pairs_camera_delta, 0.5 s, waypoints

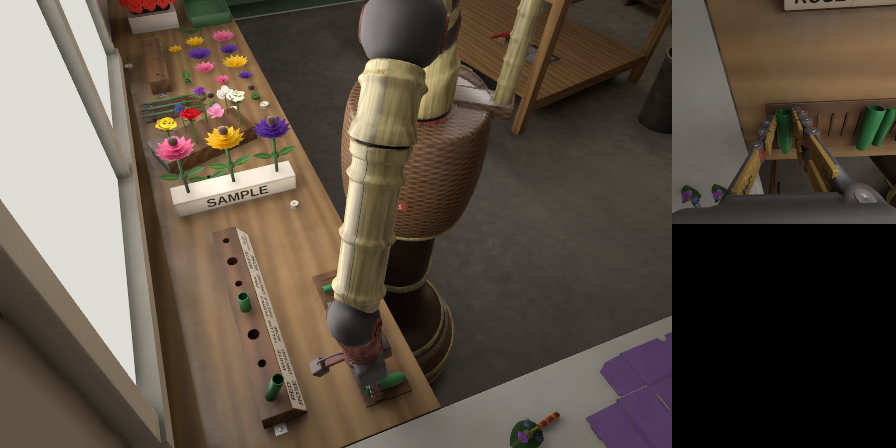R 72 319 924, 16 62 77, -35 -69 63, 25. Base. Camera 1772, 0 -68 -73

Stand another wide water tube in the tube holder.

position x=+0 y=-1 z=-1 rotation rx=+0.0 ry=-0.1 rz=+0.0 grip=-6 | base forward=+0 left=+0 turn_left=+0.0
